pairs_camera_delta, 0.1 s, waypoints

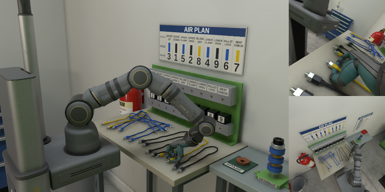R 112 271 1141, -26 96 5, -64 -21 74, 2, tips 17 29 90, 17 48 91, 5 38 52. Base. Camera 1426, 0 -96 -28

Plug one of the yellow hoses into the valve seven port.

position x=-1 y=-5 z=-1 rotation rx=+0.6 ry=-0.5 rz=+0.1 grip=-2 thumb thumb_x=+1 thumb_y=+11 thumb_z=-6 index index_x=+1 index_y=-11 index_z=-6 middle middle_x=+0 middle_y=-1 middle_z=+1 | base forward=+0 left=+0 turn_left=+0.0
